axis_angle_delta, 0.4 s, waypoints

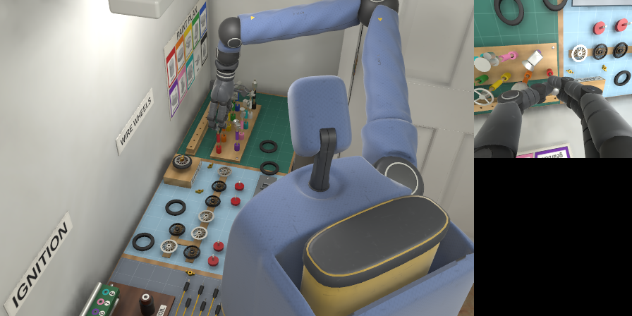R 750 -122 128, -4 14 -99, -64 76 13, 0, tips 0 -11 175, 15 -1 173, -15 17 178. Base. Camera -551 519 1249, 66 -36 -66, -47 -88 1

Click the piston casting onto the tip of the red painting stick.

position: 0.0 -0.2 -0.9; thumb: 0.0 2.0 -1.0; index: 0.0 -1.0 -0.5; middle: 0.0 -3.0 -1.5
base: 0.0 0.0 0.0
